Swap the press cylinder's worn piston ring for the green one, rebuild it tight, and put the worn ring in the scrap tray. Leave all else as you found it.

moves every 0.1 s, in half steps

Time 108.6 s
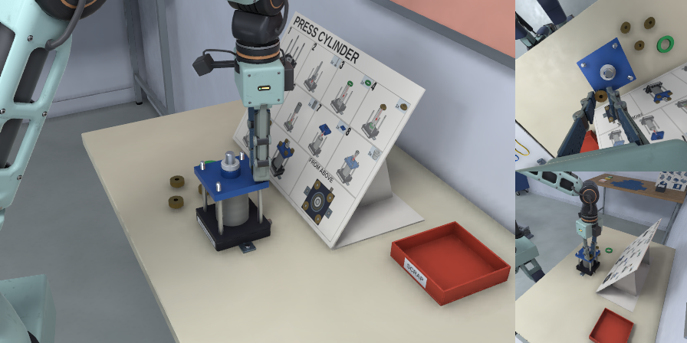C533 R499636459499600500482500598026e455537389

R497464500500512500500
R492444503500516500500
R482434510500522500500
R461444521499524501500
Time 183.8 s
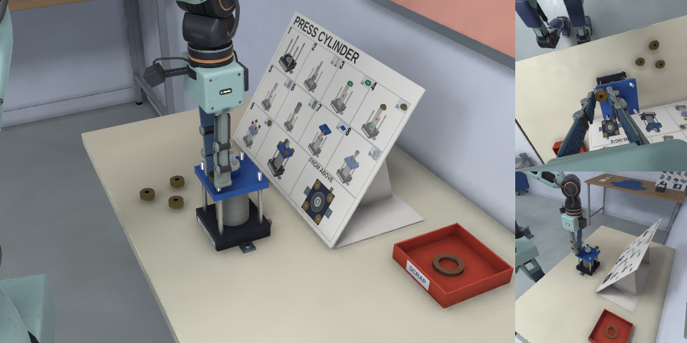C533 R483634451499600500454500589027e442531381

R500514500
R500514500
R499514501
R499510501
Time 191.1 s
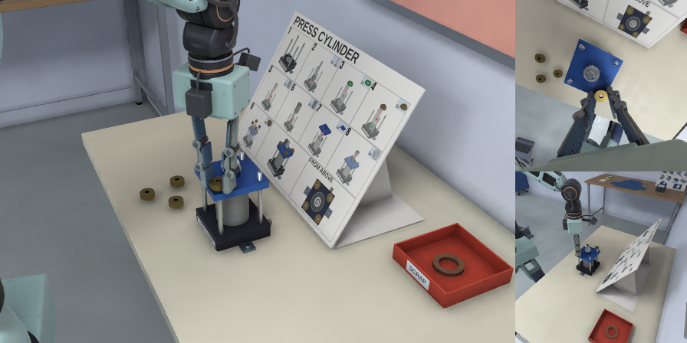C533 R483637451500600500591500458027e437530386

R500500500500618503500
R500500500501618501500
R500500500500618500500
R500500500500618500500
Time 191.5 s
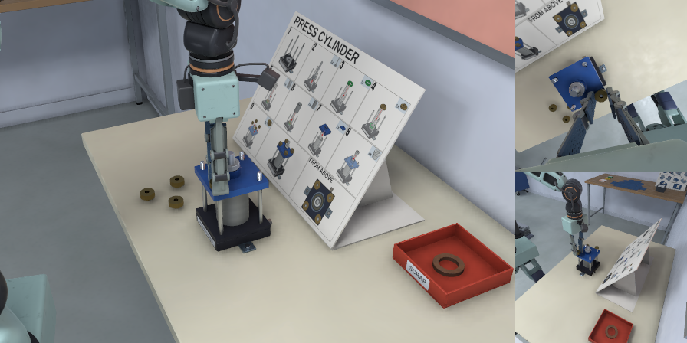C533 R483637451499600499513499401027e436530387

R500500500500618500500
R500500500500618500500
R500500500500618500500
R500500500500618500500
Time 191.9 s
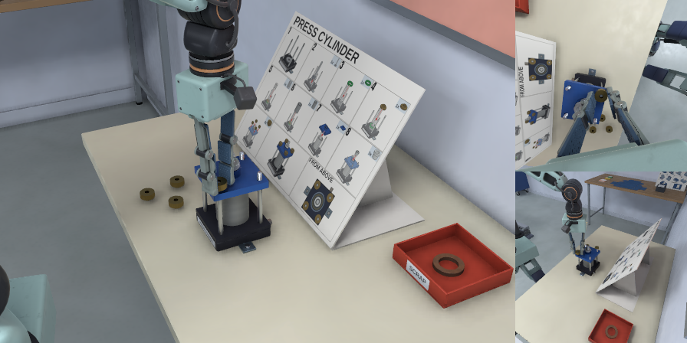C533 R483638451499600499439499421027e435530388

R500500500500610500500
R500500500500568500500
R500500500500524500500
hold
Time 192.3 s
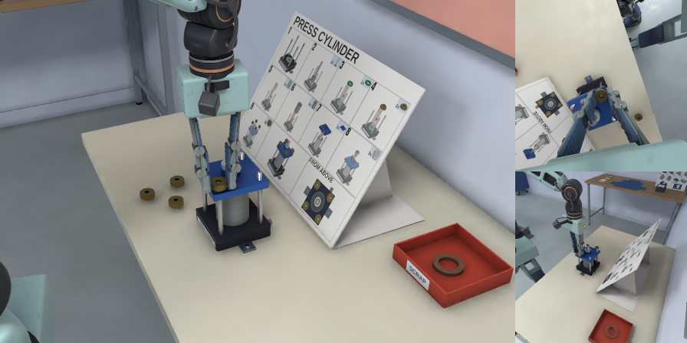C533 R483638451499600499404499473027e434530388

hold
R500500500500500500510
R500500500500500500507
hold
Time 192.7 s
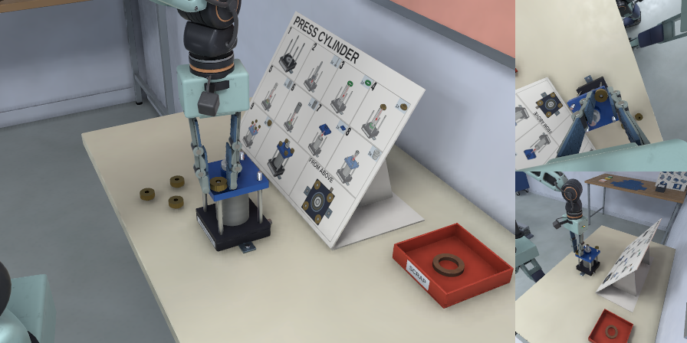C533 R483638451499600499404499473034e434530388

hold
R500500500500492500500
R500500500500450500500
R500500500500406500500
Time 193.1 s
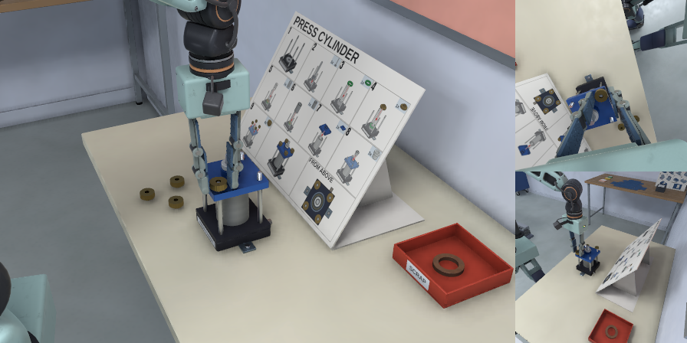C533 R483638451499600499409499458034e435530388

R500500500500386500500
R500500500500382500500
R500500500500382500500
R500500500500382500500
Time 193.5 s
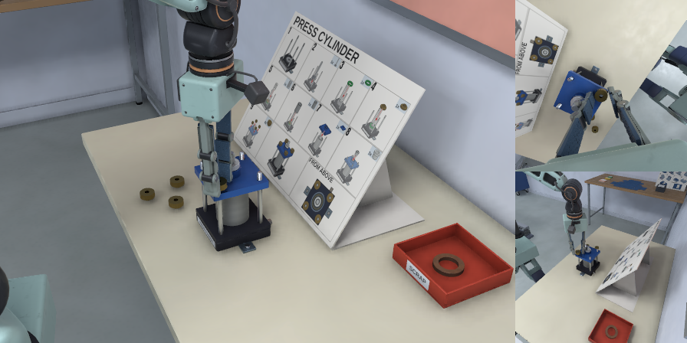C533 R483637451499600500474499403034e436530387

R500500500500382500500
R500500500500384500500
R500502500500382500500
R500502500500382500500
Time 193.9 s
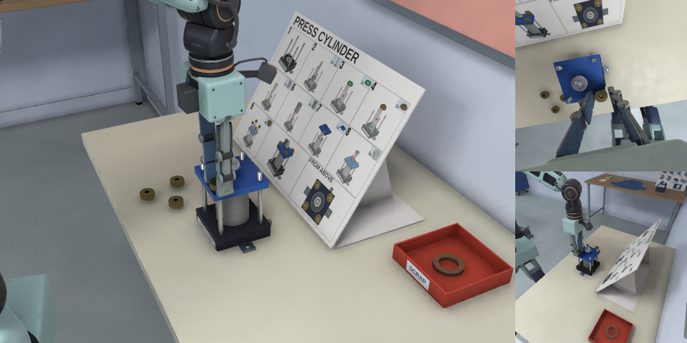C533 R483638451499600500559500419034e437530386

R500500500500382500500
R500498500500382500500
R500500500500384500500
R500500500500384500500
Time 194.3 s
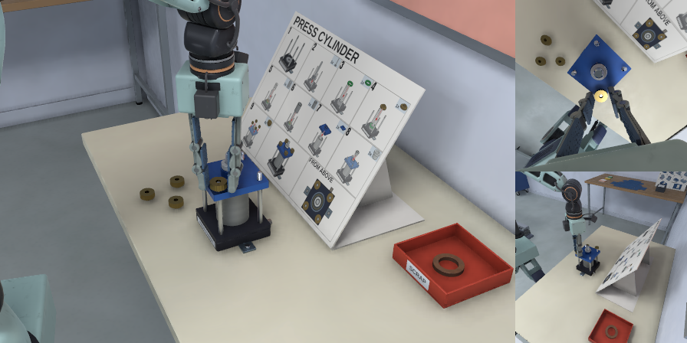C533 R483638451499600500600501495034e438530385

R500500500500382500500
R500500500501384499500
R500500500501382499500
R500498500500382500500
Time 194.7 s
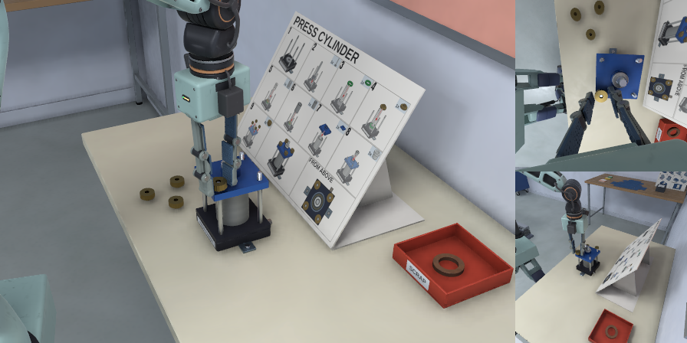C533 R483638451499600500575501567034e440530384

R500500500500380500500
R500500500500382500500
R499500499501384499500
R500500500501390499466
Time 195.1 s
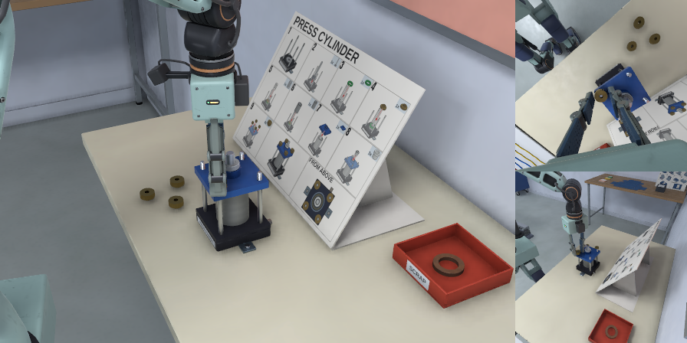C533 R483637451499600500483499599034e442531382

R500500500500432500500
R500500500500478500500
hold
R501500501500500500500
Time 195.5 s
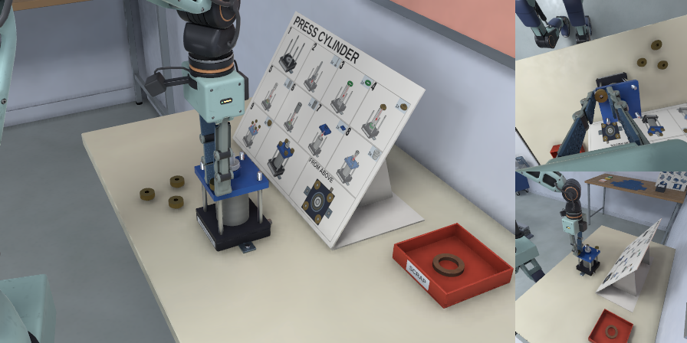C533 R483637451499600500454499589027e442531382

hold
R501500501500508500500
R500500500500550500500
R500500500500594500500
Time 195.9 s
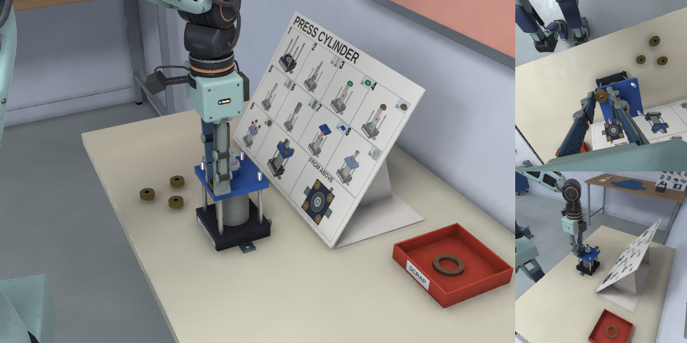C533 R483637451499600500468499595027e442531382

R500500500500614500500
R500500500500618500500
R500500500500620500500
R501500499500620500500
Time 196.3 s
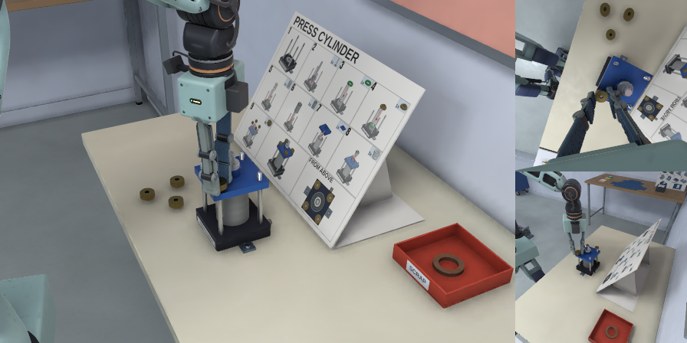C533 R483637451499600500553500585027e440530384

R501500499499620501500
R501500499499618501500
R501500499499618501500
R500500497499618501500
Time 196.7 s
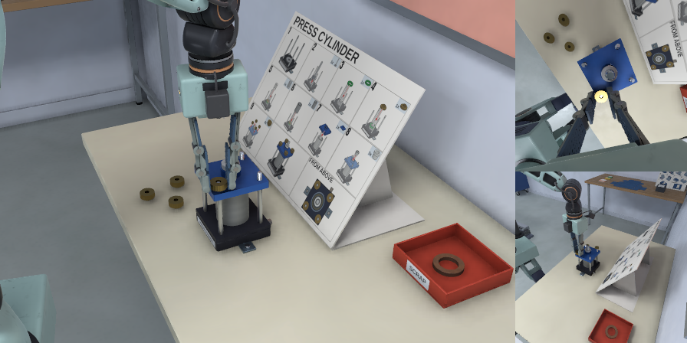C533 R483638451500600500599500511027e438530385

R500500497500616503500
R500500497501618501500
R499502499499618501500
R499502499500618503500
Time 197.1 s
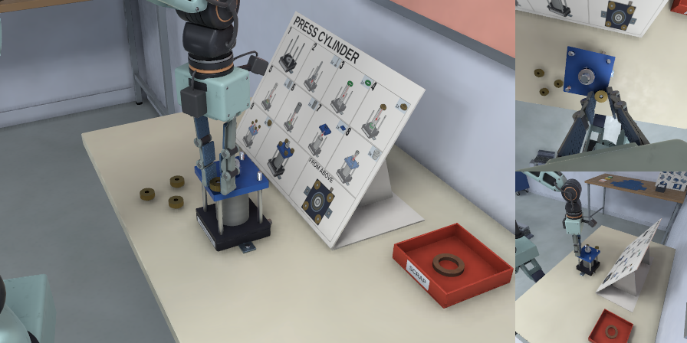C533 R483638451500600500579500438027e437530386

R499502499500618503500
R499500499501618501500
R499500499501618501500
R497500500501616501500
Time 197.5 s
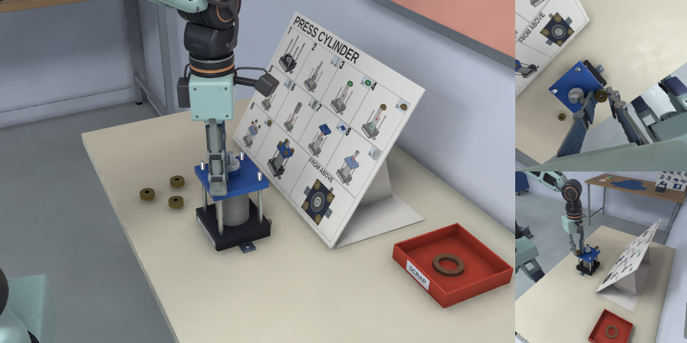C533 R483638451500600500501500400027e436530387

R497500500501616501500
R497500500500618500500
R497500500500618500500
R499500501501610501510
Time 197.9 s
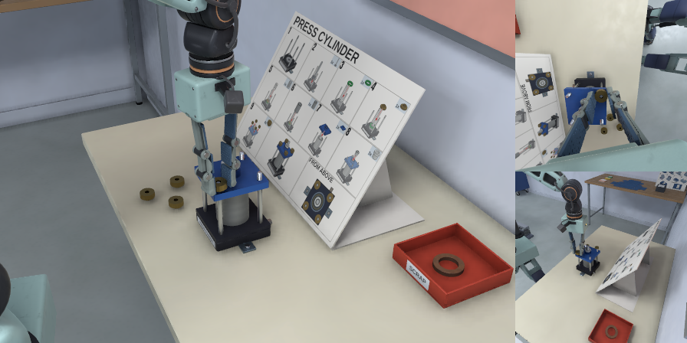C533 R483638451499600499417499445027e435530388

R499500501501570501507
R499500501500524500500
hold
R500500500500492500500
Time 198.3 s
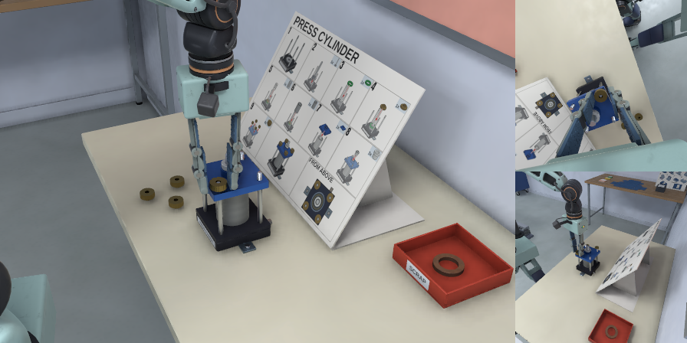C533 R483638451499600500404499473034e434530388

R500500500500450500500
R501500499500406500500
R501500499500386500500
R500500500500382500500
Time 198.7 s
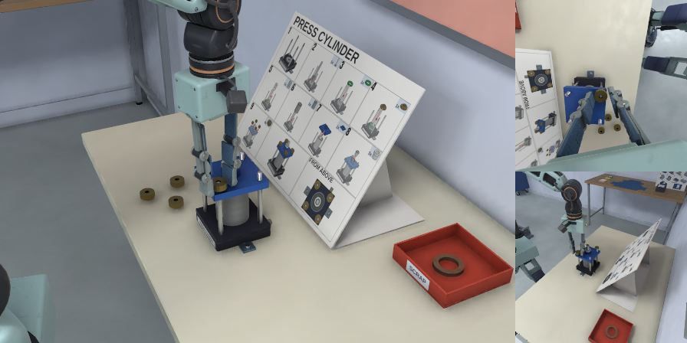C533 R483638451499600500426499432034e435530388

R499500501500382500500
R500500500500382500500
R500500500500380500500
R500502500500380500500
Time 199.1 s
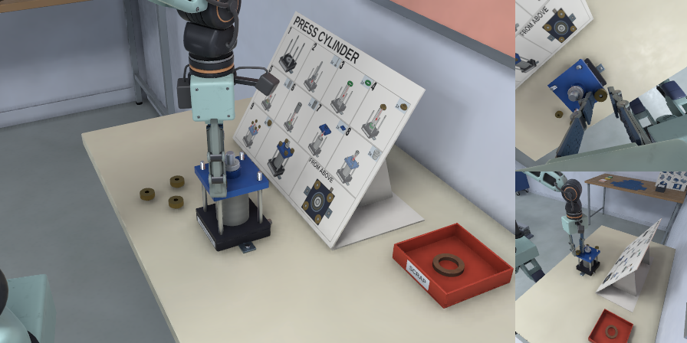C533 R483638451499600500518500402034e436530387

R501502501501382499500
R500500500500384500500
R500498500500382500500
R500500500500382500500
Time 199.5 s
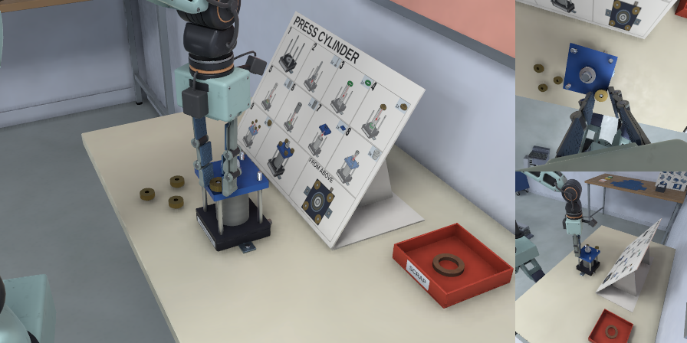C533 R483638451499600500588501453034e437530386

R500500500500382500500
R500500500500382500500
R500500500501384499500
R500500500501384499500
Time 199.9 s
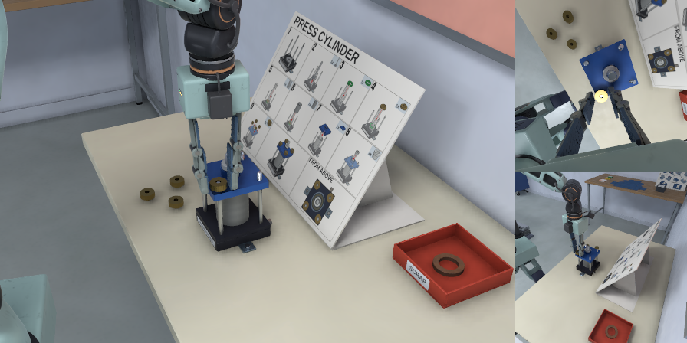C533 R483638451499600500592501539034e439530385

R500500500500382500500
R500500500499382499500
R500500500501382499500
R499500501500382500500
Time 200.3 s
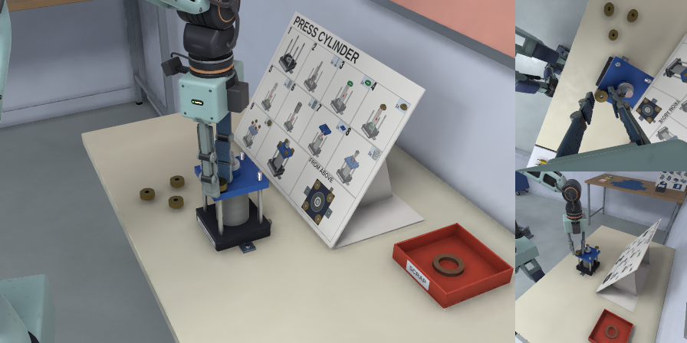C533 R483638451499600500528500596034e440531383

R500500500500382500500
R500500500500390500500
R500500500500432500500
R501500501500476500500
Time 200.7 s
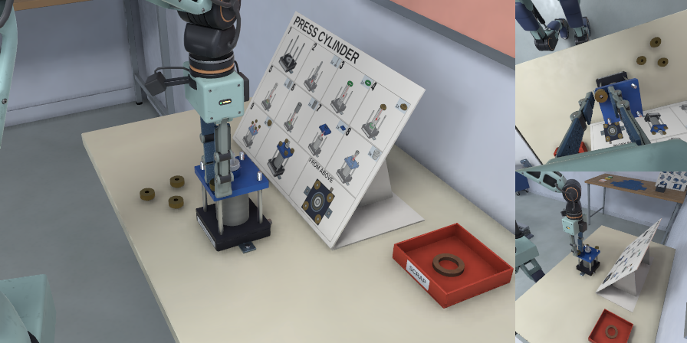C533 R483638451499600500456499590034e443531382

R500500500
hold
R500500500500500500466
R500500500
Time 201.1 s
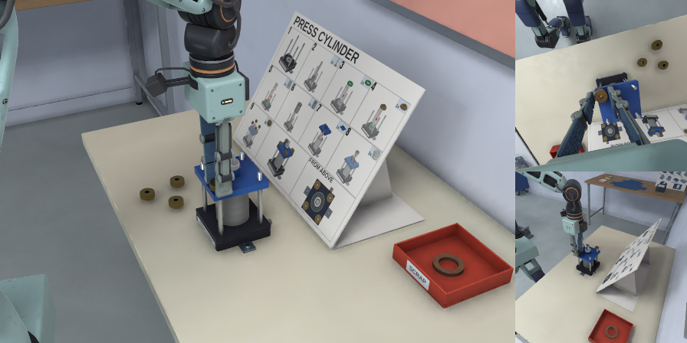C533 R483638451499600500454500589028e443531382

hold
hold
hold
hold
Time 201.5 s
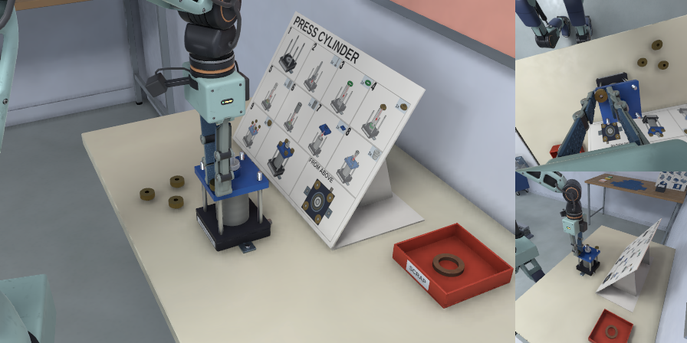C533 R483638451499600500454500589027e443531382

R500500500500508500500
R500500500500548500500
R500500500500588500500
R500500500500606500500
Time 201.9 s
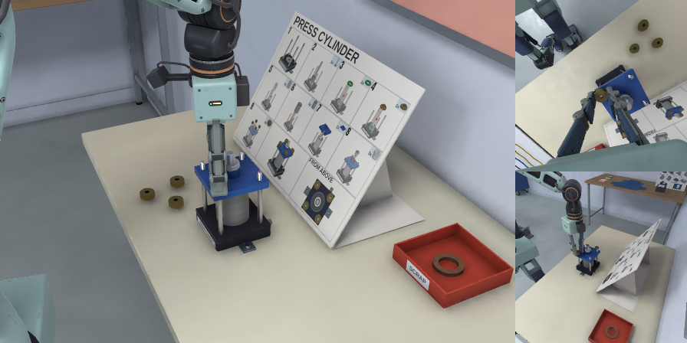C533 R483638451499600500497500600026e442531383

R500500500500610500500
R500500500500612500500
R500500500500610500500
R500500500500610500500
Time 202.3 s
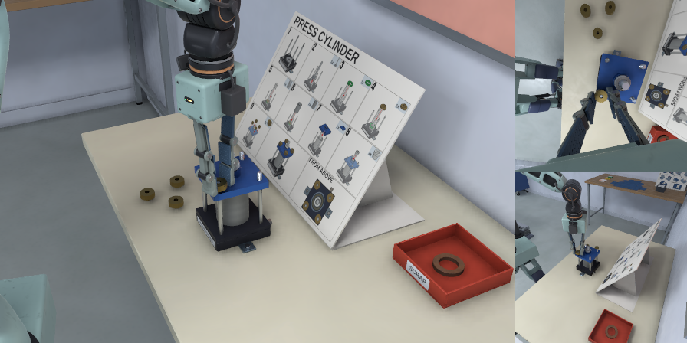C533 R483638451499600500572501570026e440530384

R500500500500610500500
R500500500500612500500
R500500500500610500500
R500500500501610501500
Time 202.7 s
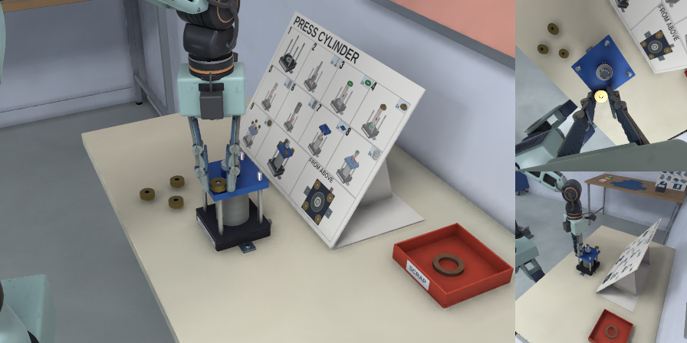C533 R483638451500600500600500493026e438530385

R500500500501610501500
R500500500499610501500
R500500500500612503500
R500500500501612501500
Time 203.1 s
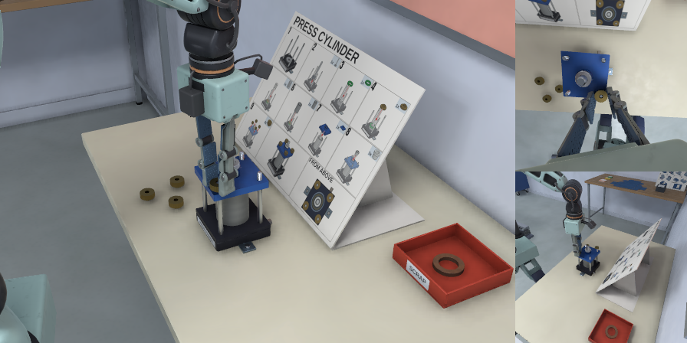C533 R483638451499600500562500421026e437530387

R500500500500610500500
R500500500501612501500
R500500500501610501500
R500500500500610500500
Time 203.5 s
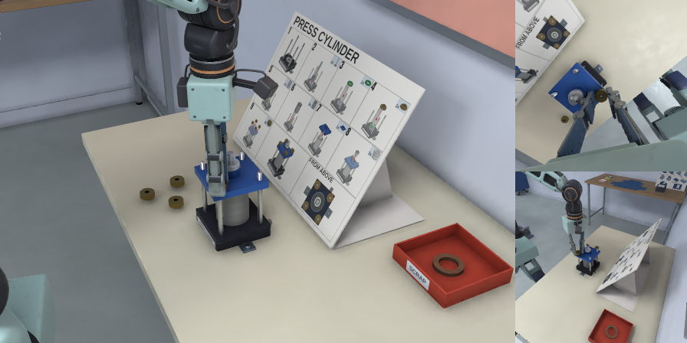C533 R483638451499600499493499400026e436530388

R500500500500612500500
R500500500500610500500
R500500500500602500500
R500500500500564500500
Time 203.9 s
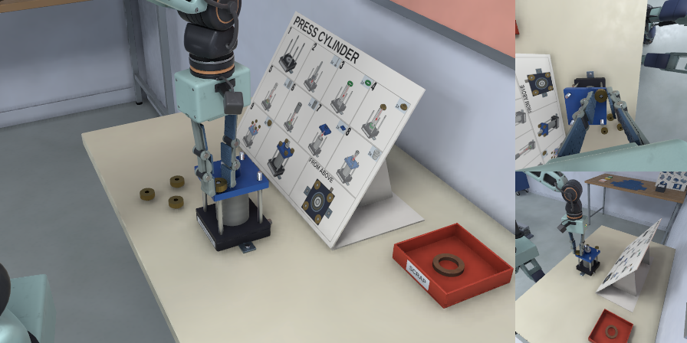C533 R483638451499600499419499442026e435530388

R500500500500522500500
hold
hold
R499500501500500500510
hold
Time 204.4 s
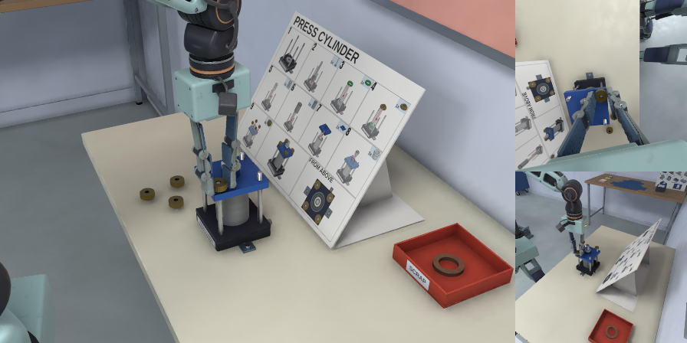C533 R483638451499600499417499445027e435530388

hold
hold
R501496499500496500500
R501482499500476500500
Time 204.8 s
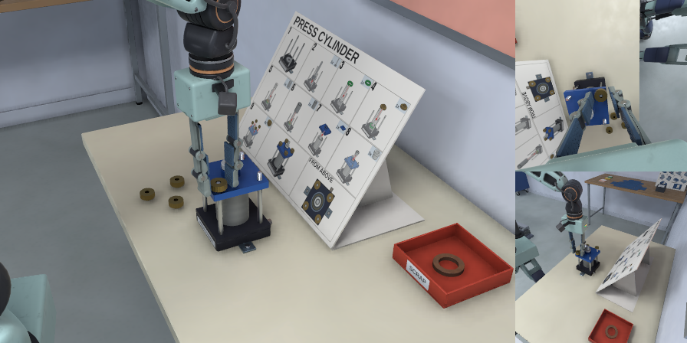C533 R483638451499600499417499444037e435530388

R500468500500452500500
R496466499500424500500
R490470496500402500500
R470484491500392500500
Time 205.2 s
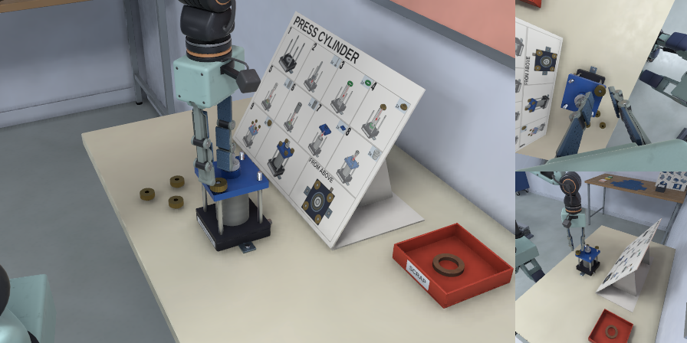C533 R482631451499600500458499409037e433529385

R449500487500392500500
R435514487500392500500
R430520489500392500500
R429526496500390500500
